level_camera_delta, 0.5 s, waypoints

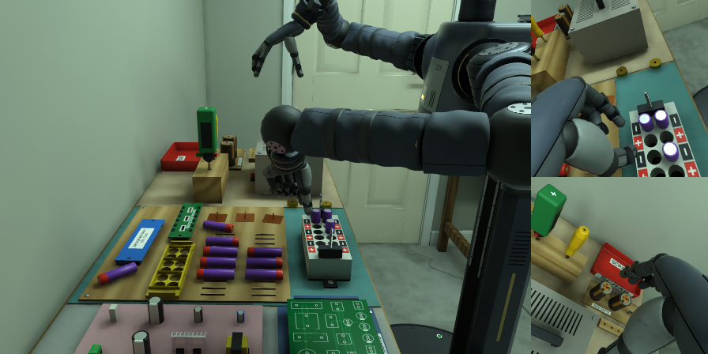R 35 143 1182, 0 100 0, -100 0 6, 96, tips 15 -12 123, 21 106 124, 4 106 125, -13 107 122, -28 104 102. L 77 338 756, 28 95 10, 21 4 -98, 12, tips 16 -27 125, 15 -66 125, 6 -43 74, -10 -41 65, -22 -39 60. Base. Camera 430, 0 35 94, 100 -1 0

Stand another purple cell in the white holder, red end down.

R499500500 L399545382495523502499t500499500i500500500m500500500r500500500l500500500 B500500500
